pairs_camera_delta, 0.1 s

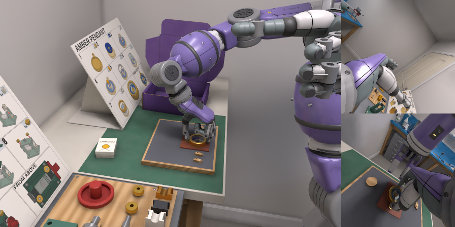R 82 72 926, -5 87 48, 98 13 -13, 30, tips 15 15 124, 15 76 125, 6 44 71, -10 40 63. L 103 -72 312, -94 14 -32, -35 -44 83, 96, tips 15 12 123, 21 -106 124, 4 -106 125, -13 -107 122. Base. Camera 540, 5 -88 -48

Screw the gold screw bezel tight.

R: rotation rx=-1.3 ry=+24.1 rz=+13.2 grip=-15 thumb thumb_x=+2 thumb_y=+13 thumb_z=-2 index index_x=+1 index_y=-12 index_z=-2 middle middle_x=+0 middle_y=+0 middle_z=-2 ring ring_x=+0 ring_y=+0 ring_z=-2 | L: position x=+0 y=+0 z=+0 | base forward=+0 left=+0 turn_left=+0.0
